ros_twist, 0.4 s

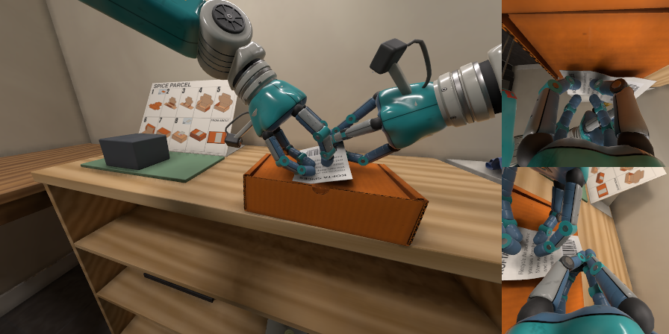R 475 -113 111, 67 60 -44, 68 -73 2, 0, tips 0 -5 125, 7 0 128, 0 3 127, -18 0 119. L 417 -69 87, -14 -65 -74, 84 32 -43, 23, tips 0 18 123, 18 0 123, 0 -18 123, -18 0 123. Base. Camera 171 8 162, 94 8 -33, 9 -100 0

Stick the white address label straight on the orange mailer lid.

right_twist: {linear: {x: 0.000, y: 0.000, z: 0.000}, angular: {x: 0.00, y: 0.00, z: 0.00}}
right_gripper: {position: 0.000}
right_thumb: {thumb_x: 0.000, thumb_y: 0.000, thumb_z: 0.000}
right_index: {index_x: 0.000, index_y: 0.000, index_z: 0.000}
right_middle: {middle_x: 0.000, middle_y: 0.000, middle_z: 0.000}
right_ring: {ring_x: 0.000, ring_y: 0.000, ring_z: 0.000}
left_twist: {linear: {x: -0.001, y: 0.000, z: -0.005}, angular: {x: 0.00, y: 0.00, z: 0.00}}
left_gripper: {position: 0.023}
left_thumb: {thumb_x: 0.000, thumb_y: 0.000, thumb_z: 0.000}
left_index: {index_x: 0.000, index_y: 0.000, index_z: 0.000}
left_middle: {middle_x: 0.000, middle_y: 0.000, middle_z: 0.000}
left_ring: {ring_x: 0.000, ring_y: 0.000, ring_z: 0.000}
cmd_vel: {linear: {x: 0.000, y: 0.000}, angular: {z: 0.000}}
